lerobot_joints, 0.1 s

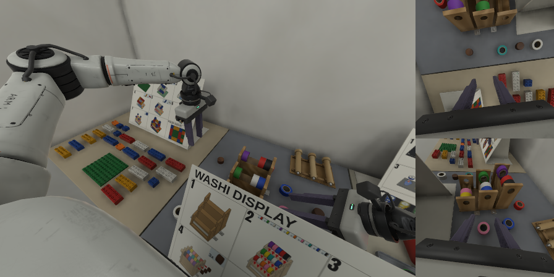R joints 100 52 -122 113 -66 24 -37, 455 -75 75, 18 68 -71, 97 -26 0, 58. L joints 114 52 -116 92 -77 82 -55, 504 316 148, 4 0 -100, -100 1 -4, 50. Torso joints 385. Base. Camera 144 43 514, 67 39 -63, 51 -86 0
{"right_j1.pos": 100.3, "right_j2.pos": 52.1, "right_j3.pos": -122.4, "right_j4.pos": 112.7, "right_j5.pos": -65.8, "right_j6.pos": 23.6, "right_j7.pos": -36.8, "right_grip.pos": 46, "left_j1.pos": 114.1, "left_j2.pos": 52.1, "left_j3.pos": -115.6, "left_j4.pos": 91.9, "left_j5.pos": -76.9, "left_j6.pos": 82.0, "left_j7.pos": -54.7, "left_grip.pos": 39, "t1.pos": 384.6, "forward.pos": 0.0, "left.pos": 0.0, "turn_left.pos": 0.0}

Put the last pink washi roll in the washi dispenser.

{"right_j1.pos": 99.1, "right_j2.pos": 53.0, "right_j3.pos": -122.7, "right_j4.pos": 112.4, "right_j5.pos": -66.1, "right_j6.pos": 23.2, "right_j7.pos": -37.7, "right_grip.pos": 46, "left_j1.pos": 114.1, "left_j2.pos": 52.1, "left_j3.pos": -115.6, "left_j4.pos": 91.9, "left_j5.pos": -76.9, "left_j6.pos": 82.0, "left_j7.pos": -54.7, "left_grip.pos": 39, "t1.pos": 384.7, "forward.pos": 0.0, "left.pos": 0.0, "turn_left.pos": 0.0}
